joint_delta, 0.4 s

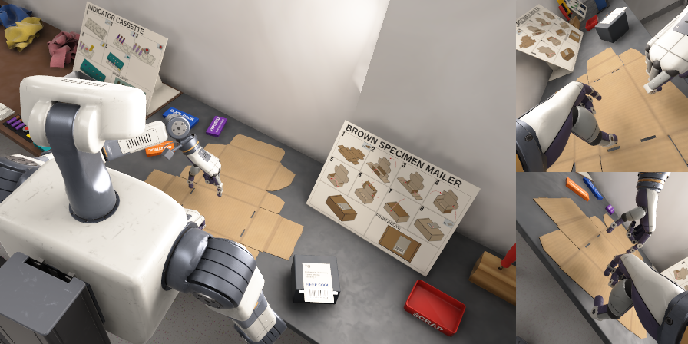R joints 13 14 -69 118 -22 -91 56, 363 27 26, 11 -7 -99, 98 17 10, 28, tips 16 17 106, 16 77 108, 6 44 74, -10 40 66, -22 39 59. L joints 45 26 -53 83 80 -74 -43, 517 50 63, -14 -1 -99, -10 100 0, 54, tips 15 1 124, 15 -94 125, 6 -43 74, -10 -40 66, -21 -39 60. Torso joints 768. Base. Camera -289 -400 1134, 64 23 -73, 39 -92 6

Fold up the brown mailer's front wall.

R500500501499501500500501t500500500i500500500m500500500r500500500l501500499 L465478492432488545434499t500500500i500501500m500500500r500500500l501500500 B500500500
